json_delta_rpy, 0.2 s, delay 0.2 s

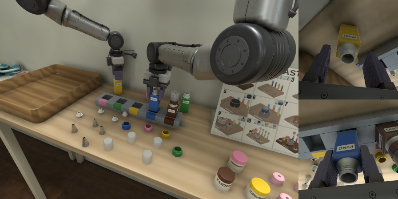R 203 -55 110, 0 0 -100, -4 -100 0, 39. L 331 194 105, 0 0 -100, -77 -64 0, 56. Base. Camera -349 -199 422, 82 25 -51, 33 -94 6

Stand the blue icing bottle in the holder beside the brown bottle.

{"right": {"position": {"x": -0.2, "y": 0.4, "z": -13.6}, "grip": 0.38}, "left": {"position": {"x": 0.7, "y": -0.1, "z": -9.0}}}
